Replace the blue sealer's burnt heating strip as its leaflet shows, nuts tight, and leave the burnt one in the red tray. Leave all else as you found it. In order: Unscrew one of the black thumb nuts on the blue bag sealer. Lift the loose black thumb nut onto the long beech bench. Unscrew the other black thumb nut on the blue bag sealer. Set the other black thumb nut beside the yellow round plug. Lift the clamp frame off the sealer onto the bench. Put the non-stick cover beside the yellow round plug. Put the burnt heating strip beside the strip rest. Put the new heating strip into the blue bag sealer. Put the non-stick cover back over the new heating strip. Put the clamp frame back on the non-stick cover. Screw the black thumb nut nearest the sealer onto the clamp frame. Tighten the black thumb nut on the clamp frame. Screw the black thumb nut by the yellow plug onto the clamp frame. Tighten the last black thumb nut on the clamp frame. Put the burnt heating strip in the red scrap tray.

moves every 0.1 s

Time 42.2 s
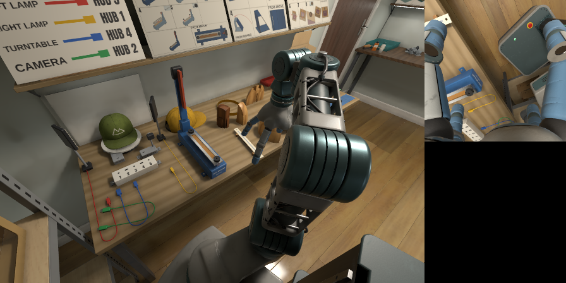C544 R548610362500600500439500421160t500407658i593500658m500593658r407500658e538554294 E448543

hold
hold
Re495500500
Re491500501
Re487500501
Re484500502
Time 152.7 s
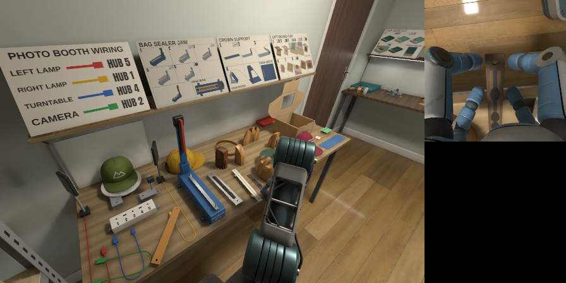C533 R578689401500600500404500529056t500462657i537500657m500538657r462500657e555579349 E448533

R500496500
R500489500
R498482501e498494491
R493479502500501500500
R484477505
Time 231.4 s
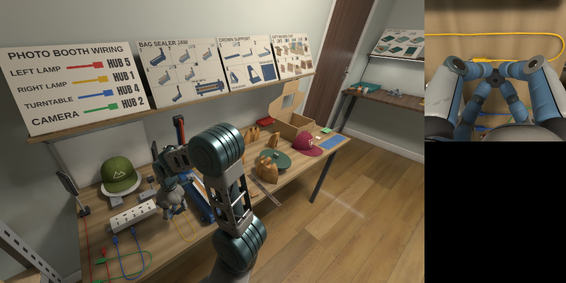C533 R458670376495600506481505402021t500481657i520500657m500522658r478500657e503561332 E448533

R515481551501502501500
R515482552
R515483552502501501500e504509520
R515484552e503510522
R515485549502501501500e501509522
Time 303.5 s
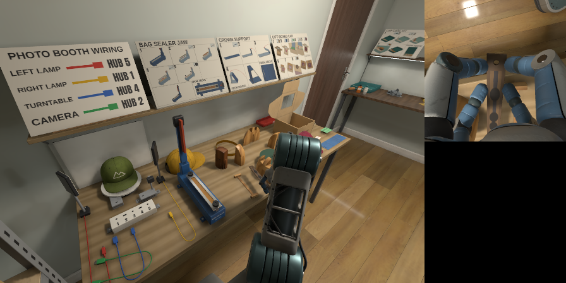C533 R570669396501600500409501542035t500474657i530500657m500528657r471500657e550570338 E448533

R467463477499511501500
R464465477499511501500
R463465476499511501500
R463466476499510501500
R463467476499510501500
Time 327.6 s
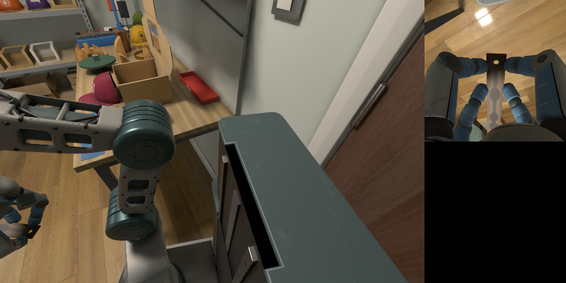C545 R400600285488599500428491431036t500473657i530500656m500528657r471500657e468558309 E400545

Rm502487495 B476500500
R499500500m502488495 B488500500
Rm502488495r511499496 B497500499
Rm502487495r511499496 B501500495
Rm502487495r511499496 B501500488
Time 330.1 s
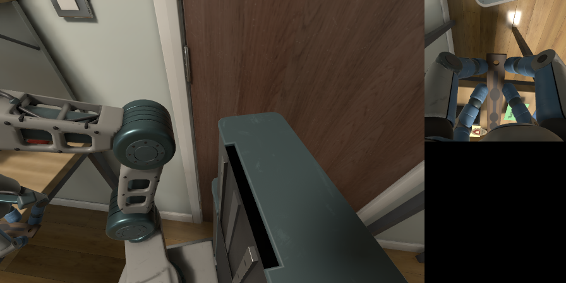C545 R400600285488599500428491431035t500473657i530500656m500528657r472500656e469558309 E400545

Ri489499496m502488495r510499496 B500500422
Ri489499496m502487495r510499496 B500500425
Ri489499496m502487495r510499496 B500500429
Ri489499496m502488495r510499496 B500500433
Ri489499496m502488495r510499496 B500500437
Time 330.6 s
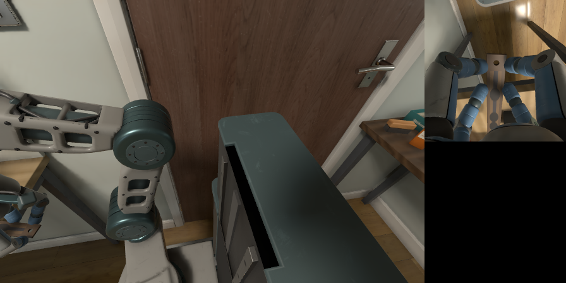C545 R400600285488599500428491431035t500473657i530500656m500528657r472500656e470558309 E400545

Ri489499496m502488495r510499496 B500500442
Ri489499496m502487495r510499496 B500500447
Ri489499496m502487495r510499496 B500500453
Ri489499496m502487495r510499496 B500500458
Ri489499496m502488495r510499496 B500500465
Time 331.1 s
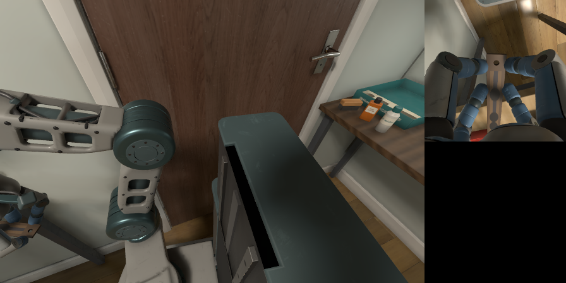C545 R400600285488599500428491431035t500473657i530500656m500528657r472500656e470558310 E400545

Ri489499496m502488495r510499496 B500500471
Rt500506498i489499496m502487495r510499496 B499500478
Ri489499496m502487495r510499496 B499500484
R500500499i489499496m502487495r510499496 B500500491
Rt500507498i489499496m502488495r510499496 B503500497
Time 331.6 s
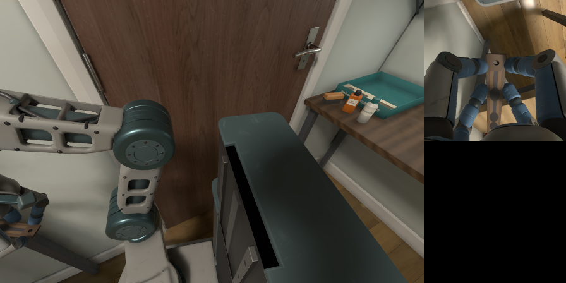C545 R400600285488599500428491431036t500473657i530500656m500528657r472500656e471558310 E400545

Ri489499496m502488495r510499496 B513500500
Ri489499496m502488495r510499496 B529500501
Ri489499496m502488495r510499496 B542500502
Ri489499496m502488495r510499496 B547500502
Ri489499496m502488495r510499496 B545500501
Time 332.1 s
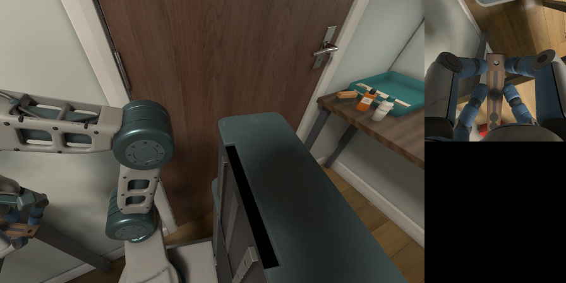C545 R400600285488599500428491431036t500473657i530500656m500528657r472500656e473558310 E400545

R500499500i489499496m502488495r510499496 B537500500
Ri489499496m502488495r510499496 B524500500
Ri489499496m502488495r510499496
Ri489499496m502488495r510499496
Ri489499496m502488495r510499496
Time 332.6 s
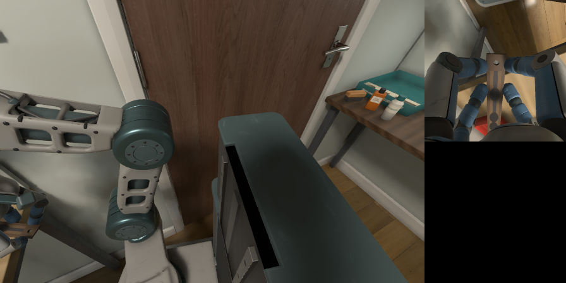C545 R400600285488599500428492431036t500473657i530500656m500528657r472500656e470558310 E400545

Ri489499496m502488495r510499496
Ri489499496m502488495r510499496
Ri489499496m502488495r510499496
Ri489499496m502488495r510499496
Ri489499496m502488495r510499496
Ri489499496m502488495r510499496
Ri489499496m502488495r510499496
Ri489499496m502488495r510499496
Ri489499496m502488495r510499496 E511498
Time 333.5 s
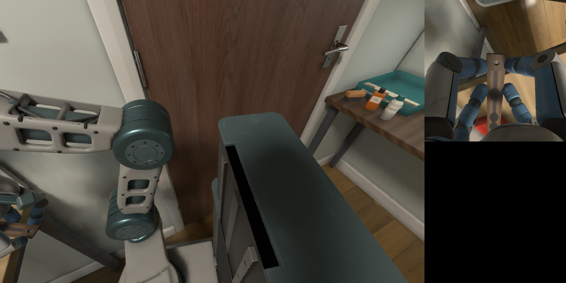C545 R400600285488599500428492431036t500473657i530500656m500528657r472500656e470558310 E400545

Ri489499496m502488495r510499496 E535493
Ri489499496m502488495r510499496 E567488
Ri489499496m502488495r510499496 E599482
Ri489499496m502488495r510499496 E625477
Ri489499496m502488495r510499496 E642474
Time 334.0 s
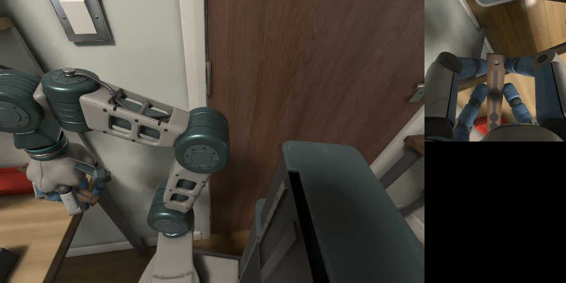C541 R428601318489599505408492463036t500473657i530500656m500528657r472500656e502559315 E422541

Ri489499496m502488495r510499496 E648473
Ri489499496m502488495r510499496 E643474
Rt500507497i489499496m502488495r510499496 E627476
Ri489499496m502488495r510499496 E601481
Ri489499496m502488495r510499496 E567487
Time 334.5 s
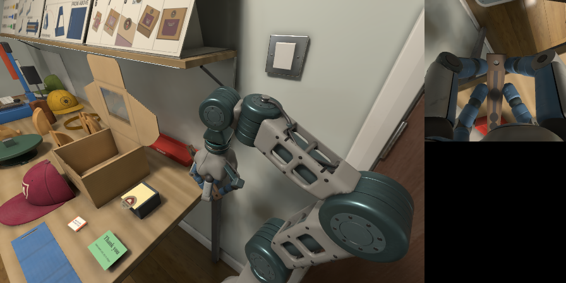C533 R507604343495599511407491535035t500474657i530500656m500528657r472500656e559562290 E464533

Ri489499496m502488495r510499496
Ri489499496m502488495r510499496
Ri489499496m502488495r510499496
Ri489499496m502488495r510499496
Ri489499496m502488495r510499496
Ri489499496m502488495r510499496
Ri489499496m502488495r510499496
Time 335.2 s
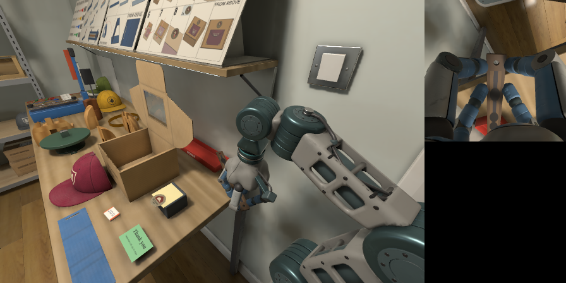C532 R520605341497599512412492546035t500474657i530500656m500528657r472500656e566563282 E471531

R496504504i489499496m502488495r510499496
R489512510499499500500i489499496m502488495r510499496
R483516516497498499500i489499496m502488495r510499496
R481513520495498499500i489499496m502488495r510499496
R483507521495498500500i489499496m502488495r510499496
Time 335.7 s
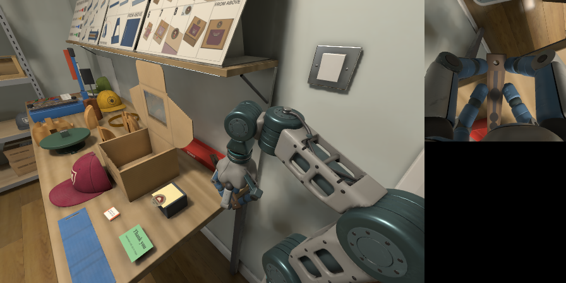C532 R514610347497600507411494544035t500474657i530500656m500528657r472500656e560561289 E471531

R489502516497499500500i489499496m502488495r510499496e499490519
R492499512498500501500i489499496m502488495r510499496e499495513
R494498509498500501500i489499496m502488495r510499496e495499513
R495498510498499501500i489499496m502488495r510499496e491500516
R495499513i489499496m502488495r510499496e485500519
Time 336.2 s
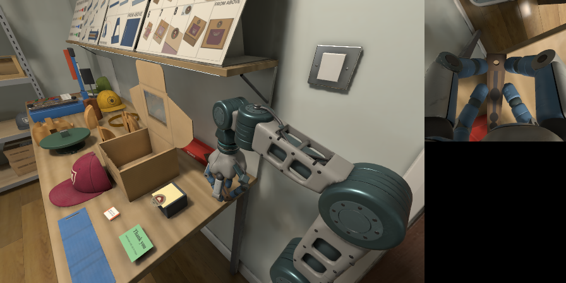C532 R510610354497600501410497543035t500474657i530500656m500528657r472500656e556558299 E471531

R493502521498499501500i489499496m502488495r510499496e476499524
R492504527498499500500i489499496m502488495r510499496e470500529
R492504530499499500500i489499496m502488495r509499496e469500527
R492502531499498500500i489499496m502488495r509499496e473501524
R492502531499497500500i489499496m502488495r510499496
